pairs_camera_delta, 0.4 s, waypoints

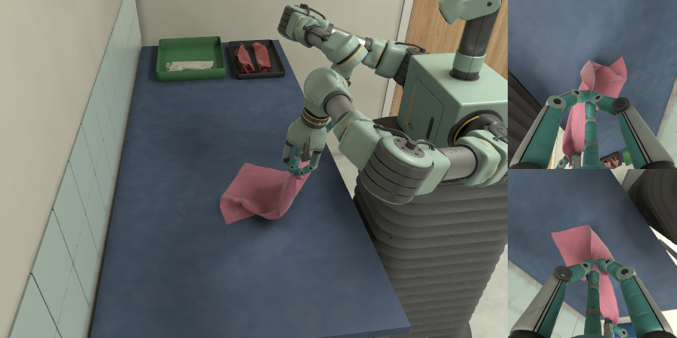R 174 -113 1250, -23 72 66, 38 69 -62, 2, tips 0 -4 148, 7 9 149, -9 7 147. L 98 -1 1102, -23 71 66, -91 8 -41, 2, tips 0 1 146, 6 -7 145, -12 -11 147. Base. Camera 874, 0 -80 -61

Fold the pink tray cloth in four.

R: position x=+34 y=+15 z=-6 rotation rx=+0.0 ry=+0.5 rz=-0.6 grip=+21 thumb thumb_x=+0 thumb_y=+22 thumb_z=-13 index index_x=-28 index_y=-21 index_z=-23 middle middle_x=+23 middle_y=-16 middle_z=-18 | L: position x=+34 y=+15 z=-6 rotation rx=-0.4 ry=+0.5 rz=-0.5 grip=+14 thumb thumb_x=+0 thumb_y=-19 thumb_z=-12 index index_x=-21 index_y=+15 index_z=-17 middle middle_x=+23 middle_y=+17 middle_z=-17 | base forward=+0 left=+0 turn_left=+0.0
